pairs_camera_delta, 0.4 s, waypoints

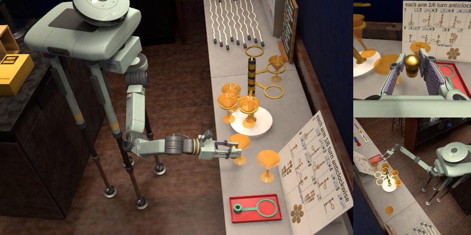R 228 123 1509, 98 7 21, 11 69 -72, 32. Base. Camera 2209, -12 -70 -70

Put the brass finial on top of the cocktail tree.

position x=-7 y=-145 z=-29 rotation rx=-1.5 ry=-7.8 rz=-8.1 grip=-32
